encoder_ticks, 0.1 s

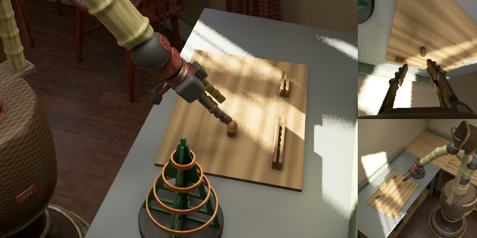R joints -36 -7 59 92 92 14 -110, 487 421 149, 33 54 -78, -86 52 0, 57. Torso joints 173. Camera 969 -324 963, -46 55 -70, 76 65 1
1633,1966,2715,3095,3094,2204,800,57,173

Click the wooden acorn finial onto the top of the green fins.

1607,1960,2783,3047,3203,2204,700,54,173
